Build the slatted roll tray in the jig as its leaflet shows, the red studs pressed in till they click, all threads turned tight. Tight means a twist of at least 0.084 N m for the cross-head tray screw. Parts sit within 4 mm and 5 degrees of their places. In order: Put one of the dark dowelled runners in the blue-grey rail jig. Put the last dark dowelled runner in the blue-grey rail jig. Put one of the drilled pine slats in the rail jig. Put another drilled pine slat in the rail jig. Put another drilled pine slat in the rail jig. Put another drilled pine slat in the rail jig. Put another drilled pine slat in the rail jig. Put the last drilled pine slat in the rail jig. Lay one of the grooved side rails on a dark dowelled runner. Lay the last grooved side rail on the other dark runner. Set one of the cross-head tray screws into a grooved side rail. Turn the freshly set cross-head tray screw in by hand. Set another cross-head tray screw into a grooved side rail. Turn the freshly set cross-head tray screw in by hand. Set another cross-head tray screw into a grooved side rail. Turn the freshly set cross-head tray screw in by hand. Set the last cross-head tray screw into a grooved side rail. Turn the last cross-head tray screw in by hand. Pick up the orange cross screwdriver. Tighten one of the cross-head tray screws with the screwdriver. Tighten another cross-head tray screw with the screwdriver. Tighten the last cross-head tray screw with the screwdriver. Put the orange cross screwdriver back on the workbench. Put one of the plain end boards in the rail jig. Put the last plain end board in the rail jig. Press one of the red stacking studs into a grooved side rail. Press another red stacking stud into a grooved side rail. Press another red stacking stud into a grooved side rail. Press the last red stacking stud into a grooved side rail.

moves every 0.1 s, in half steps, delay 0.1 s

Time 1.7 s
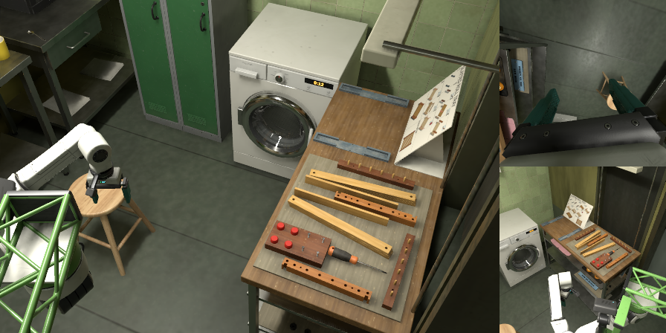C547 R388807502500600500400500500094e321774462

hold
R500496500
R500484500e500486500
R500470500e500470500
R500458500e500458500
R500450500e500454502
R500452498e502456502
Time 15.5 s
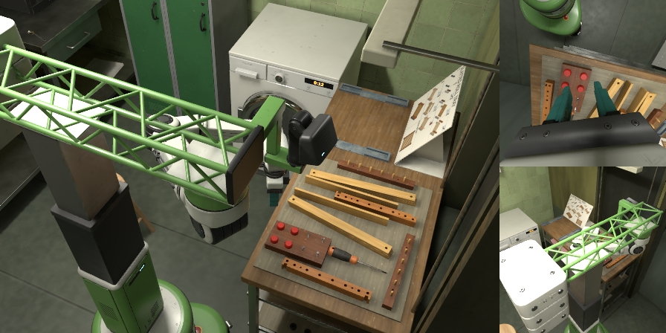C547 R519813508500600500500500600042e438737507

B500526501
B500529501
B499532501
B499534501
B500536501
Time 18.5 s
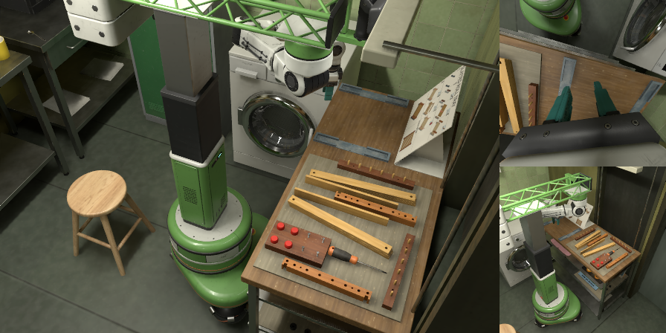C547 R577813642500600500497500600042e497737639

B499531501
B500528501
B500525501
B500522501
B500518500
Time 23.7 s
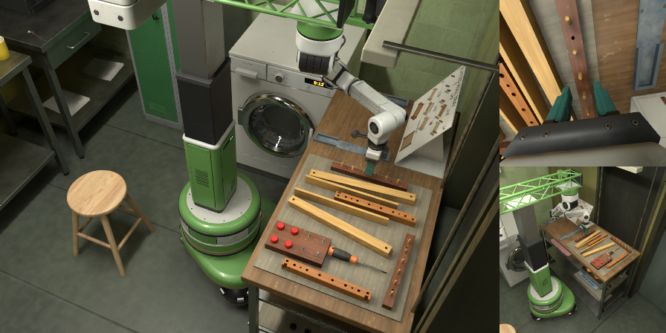C547 R614847570500600500540500592042e580787646

R500544500
R500534500
R500518500
R500506500
hold
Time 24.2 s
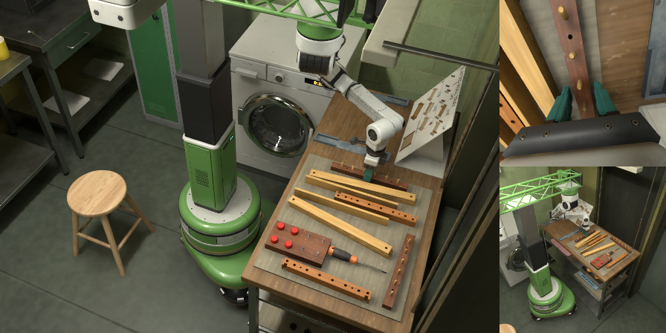C547 R614855570500600499540501591042e579788645

hold
R500500500500498500460
R500500500500500500460
R500500500500500500460
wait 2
R500498500500500500464
hold
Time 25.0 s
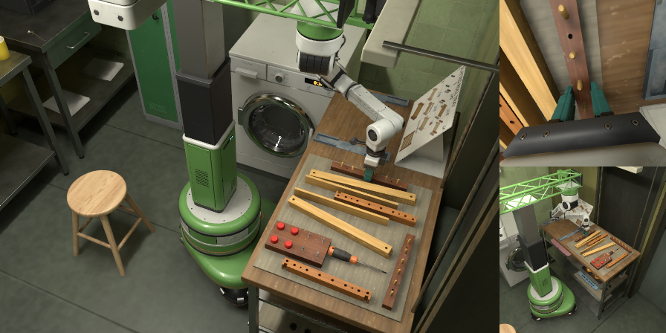C547 R614856570500600499540501592030e579789645

hold
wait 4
R498484501
R499464503
R497432511
R494414525
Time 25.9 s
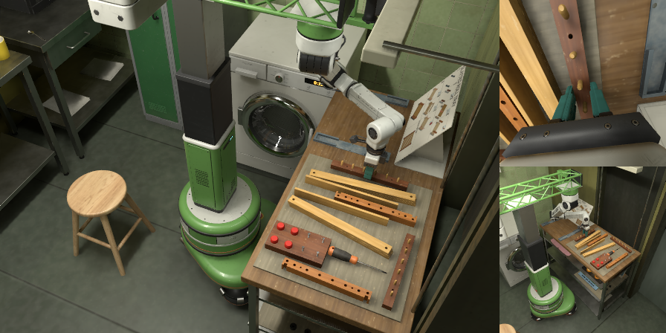C547 R614852571500600500540500592029e579788646

R485436565e461456551
R477472602
R471494624
R469498625
R472500621
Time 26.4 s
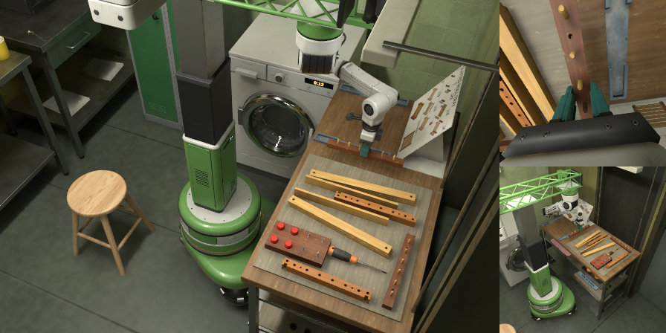C547 R610840590500600499540501592029e566774660

R474508613
R481534581
R490556546502500499500
R496558516
R499542503
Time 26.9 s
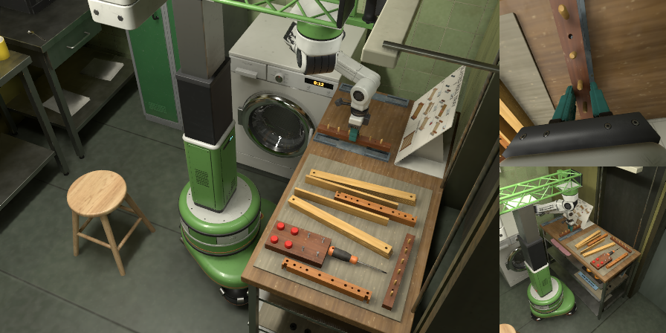C547 R604847614500600500540500592029e546762668

R500520500
R500506500
hold
hold
hold
R501504502
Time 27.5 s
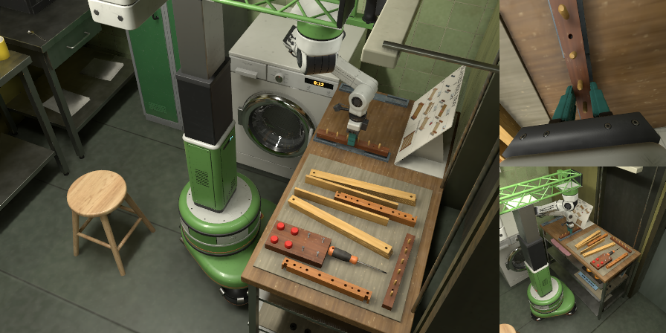C547 R604852615500600500540500592029e546764666

R502510503
R502512503
R502510499
R500506496
R499506494498500501500
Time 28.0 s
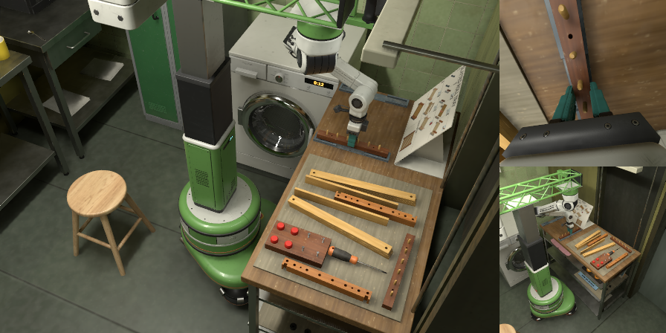C547 R604855615500600500540499592029e547765666

R498506492
R498506492
R499508494
R502508496
R499510498
R496512500
R496514500
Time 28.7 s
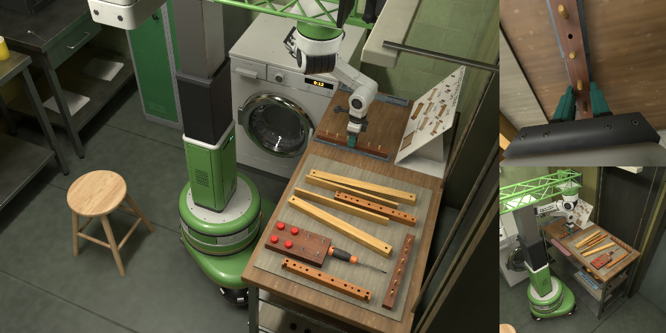C547 R604855615500600500540499592029e547765666

R499516498
R499518498
R499520498
hold
hold
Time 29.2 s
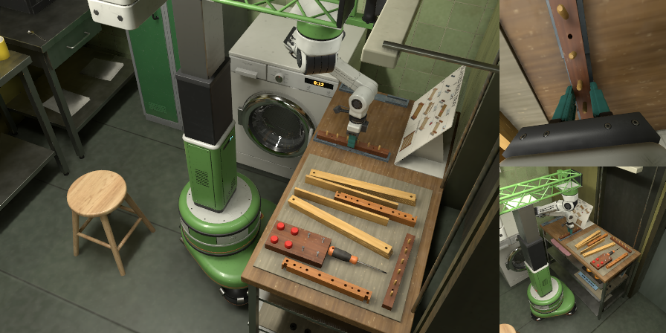C547 R604855614500600500540499592029e547765666

R500508500
R500498500
R500486500
R499478498
R499482498
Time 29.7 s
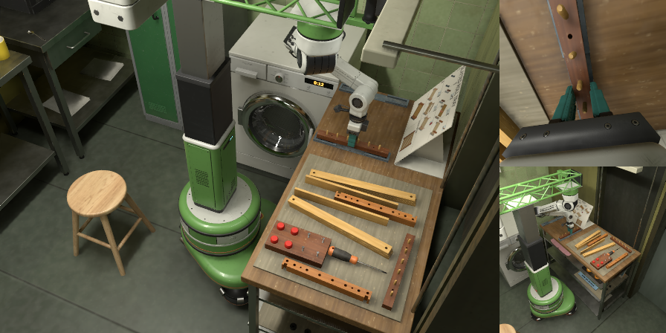C547 R604853615500600499540501592029e547765666

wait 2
R498500501
hold
R499502503501500502500
R498506508502500503500
R498510508503500505500
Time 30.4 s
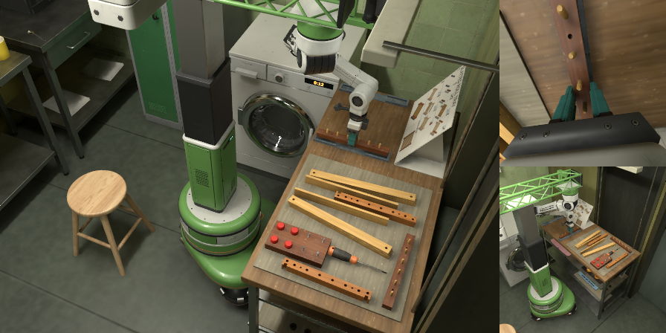C547 R604852615499600500540501592029e547764667

R498510504
R499508498501498502500
R498504497501500502500
R497502495
R497502495
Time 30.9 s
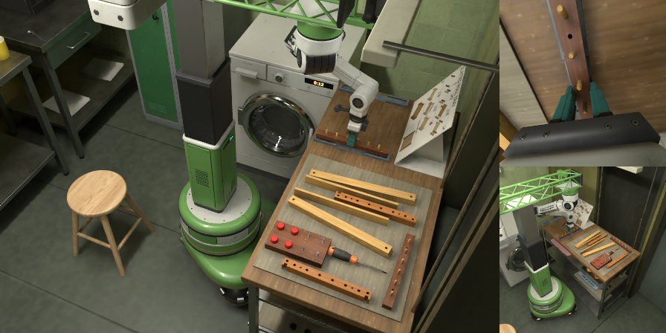C547 R604854615498600501540500592029e548765666

R497502495
R496502493
R499502494
R504502495
R507502496498500501500
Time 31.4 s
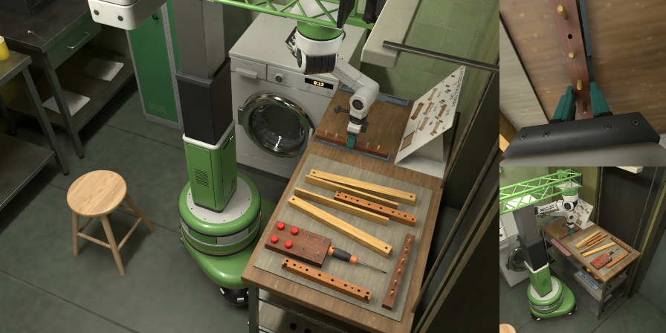C547 R603855614497600502539499592029e549766666

R508502498
R508504498498500497500
R506506499497498495500
R506506499498500492500
R507508500
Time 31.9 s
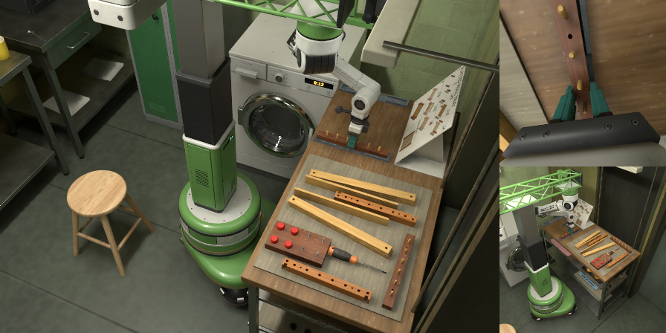C547 R604855614496600501539501592029e550766666

R507508503499502494500
R507508503499504494500e489504497
R508508505e492504498
R508506505501504495500e495502499
R508506505
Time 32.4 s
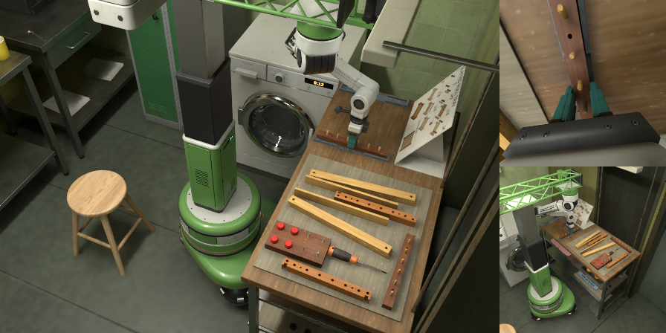C547 R604855614497600499540502592029e548766666

R504506502
R501506502501500497500
R500506500
R498504501
R498502501501498502500
